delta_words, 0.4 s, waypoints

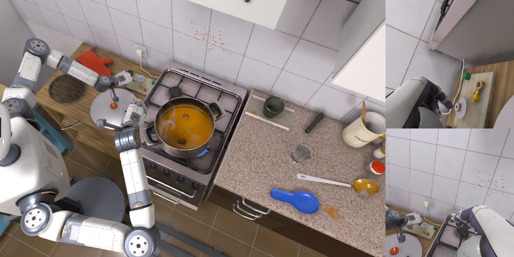R -225 893 506, -37 84 41, 39 -26 88, 96, tips 15 -12 123, 21 106 124, 4 106 125, -13 107 122, -28 104 102. L -330 1239 924, 0 88 48, -88 23 -42, 24, tips 15 -20 124, 15 -74 125, 6 -43 74, -10 -40 66, -22 -39 60. Base. Camera 1326, 4 89 45, 100 -5 0

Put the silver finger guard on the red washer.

R right 0t500500500r500500500 L right 21 down 3 away 34 tipaway 7 cw 24 tipleft 9 open 1t500500501i499500500m500500501r499500500l500500500 B500500500
